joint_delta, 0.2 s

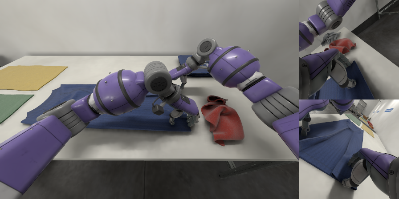R joints 105 32 -57 67 97 -84 -59, 610 -128 818, 0 0 -100, 3 100 0, 49, tips 14 15 124, 21 79 125, 4 79 125, -13 80 122. L joints 97 14 -65 108 73 -77 -8, 411 -124 817, 0 0 -100, 3 100 0, 50, tips 15 -14 124, 21 -79 125, 4 -79 125, -13 -80 122. Torso joints 277. Base. Head 0 46. Camera 205 0 1160, 70 0 -72, 0 -100 0

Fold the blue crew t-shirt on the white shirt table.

R499499499498499500499496t501504500i500497500m500498500r500496500 L500500499499500500499496t501496500i500502500m501501500r500504500 B500500500 E499500
